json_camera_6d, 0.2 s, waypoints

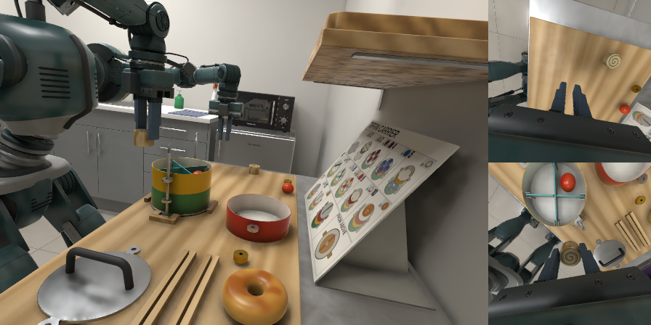R -199 -63 554, -10 96 26, 76 24 -61, 37. L -70 -89 934, -10 96 25, 98 14 -14, 14. Base. Camera 1127, 11 -96 -26
{"right": {"position": [-0.199, -0.063, 0.554], "rotation": [0.645, -0.131, 0.753, 0.757, 0.243, -0.607], "gripper": 0.037}, "left": {"position": [-0.070, -0.089, 0.934], "rotation": [0.174, -0.233, 0.957, 0.980, 0.141, -0.144], "gripper": 0.014}, "base": [0.000, 0.000, 0.000]}

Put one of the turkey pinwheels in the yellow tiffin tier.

{"right": {"position": [-0.178, -0.083, 0.588], "rotation": [0.526, -0.166, 0.834, 0.844, 0.221, -0.488], "gripper": 0.034}, "left": {"position": [-0.070, -0.089, 0.935], "rotation": [0.174, -0.233, 0.957, 0.980, 0.141, -0.144], "gripper": 0.014}, "base": [0.000, 0.000, 0.000]}
